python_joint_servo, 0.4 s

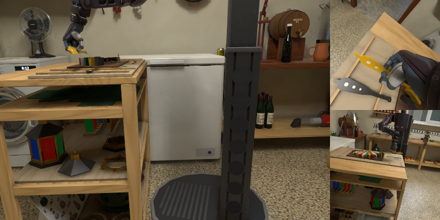R joints 68 6 -89 68 57 -68 63, 527 86 915, -34 4 -94, 94 12 -33, 0, tips 15 31 90, 17 41 91, 6 37 52, -9 35 47, -18 35 43. Torso joints 767. Base. Camera -64 953 944, 25 -93 -27, -97 -25 -2
arm.servo_j([1.195, 0.097, -1.556, 1.187, 0.992, -1.192, 1.094])
arm.gripper.move(0.000)
arm.move_thumb(0.015, 0.031, 0.090)
arm.move_index(0.017, 0.041, 0.091)
arm.move_middle(0.006, 0.037, 0.052)
arm.move_ring(-0.009, 0.035, 0.047)
arm.move_little(-0.018, 0.035, 0.043)
torso.move(0.767)
base.move(0.000, 0.000, 0.000)

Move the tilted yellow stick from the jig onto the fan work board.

arm.servo_j([1.121, -0.054, -1.568, 0.897, 1.008, -1.093, 0.916])
arm.gripper.move(0.001)
arm.move_thumb(0.015, 0.037, 0.087)
arm.move_index(0.017, 0.035, 0.087)
